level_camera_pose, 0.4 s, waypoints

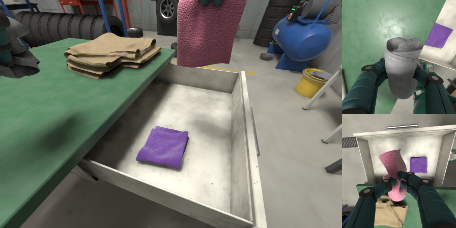R 76 4 326, 4 99 11, -31 12 -94, 1, tips 0 -13 145, 12 5 147, -12 6 147. L -259 63 191, -3 100 0, 100 3 -6, 14, tips 0 20 146, 12 -11 147, -12 -11 147. Base. Head 0 43. Camera 1038, 0 68 73, 100 0 0
R519501332504599511469512406001t500500500i500500500m500500500 L435516298497600500600503494014t500500500i500500500m500500500 B500500500 E500500

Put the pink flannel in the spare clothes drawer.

R512526360510596527471529409000t500524487i500481490m500482490 L435516298497600500600503494000t500497499i500502499m500503499
